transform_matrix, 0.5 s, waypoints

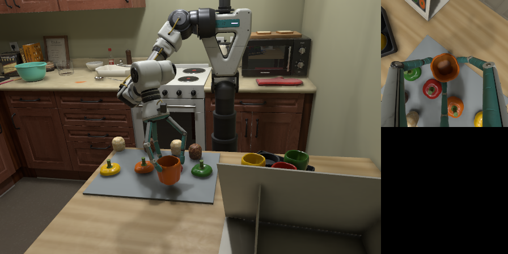R 617 -215 92, 35 23 -91, 8 -97 -22, 72, tips 0 -41 199, 37 22 199, -38 22 199. Base. Camera 1356 -89 544, -91 -7 -40, -5 100 -4
matrix: 0.932 0.080 0.354 0.617 -0.004 -0.973 0.231 -0.215 0.363 -0.217 -0.906 0.092; gripper: 0.072; thumb: 0.000 -0.041 0.199; index: 0.037 0.022 0.199; middle: -0.038 0.022 0.199
base: 0.000 0.000 0.000

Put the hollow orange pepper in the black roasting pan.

matrix: 0.930 0.041 0.364 0.542 -0.042 -0.975 0.216 -0.029 0.364 -0.217 -0.906 0.165; gripper: 0.058; thumb: 0.000 -0.032 0.198; index: 0.022 0.013 0.197; middle: -0.024 0.014 0.197
